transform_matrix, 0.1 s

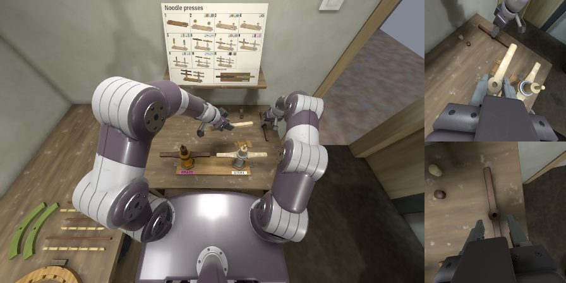R 607 -344 59, 30 0 -96, 0 -100 0, 53. L 449 -78 231, 30 -58 -76, -89 -46 0, 32. Base. Head 0 57. Camera 13 -1 758, 54 0 -84, 0 -100 0
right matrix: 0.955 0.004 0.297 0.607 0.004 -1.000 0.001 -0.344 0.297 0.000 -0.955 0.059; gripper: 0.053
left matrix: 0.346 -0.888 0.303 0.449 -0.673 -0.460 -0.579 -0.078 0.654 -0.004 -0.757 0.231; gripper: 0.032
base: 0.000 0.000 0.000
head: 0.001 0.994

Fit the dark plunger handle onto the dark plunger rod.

right matrix: 0.955 0.004 0.297 0.607 0.004 -1.000 0.001 -0.343 0.297 0.000 -0.955 0.059
left matrix: 0.323 -0.907 0.270 0.416 -0.682 -0.421 -0.598 -0.121 0.656 0.008 -0.755 0.271; gripper: 0.023
head: -0.001 0.993
